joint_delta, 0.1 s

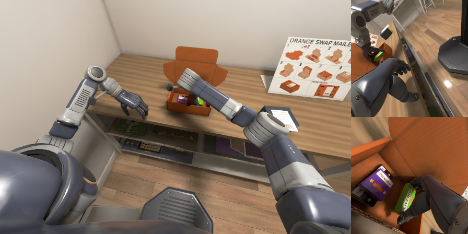R joints -2 70 -70 63 20 -90 48, 621 -8 53, 4 -35 -94, 100 3 3, 91, tips 15 -11 123, 21 94 125, 4 95 126, -13 93 122, -27 90 109. L joints 63 59 -63 82 93 -102 -75, 444 287 46, 0 -3 -100, 1 100 -3, 70, tips 15 -4 124, 21 -89 125, 3 -90 126, -13 -90 122, -27 -90 109. Torso joints 487. Base. Head 12 53. Camera 107 17 540, 59 12 -80, 20 -98 0

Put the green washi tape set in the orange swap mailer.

R502480479489493528520485t500517504i500485500m500496500r500497500l500500500 L500500500500500500500501t500500500i500500500m500500500r500500500l500498499 B500500500
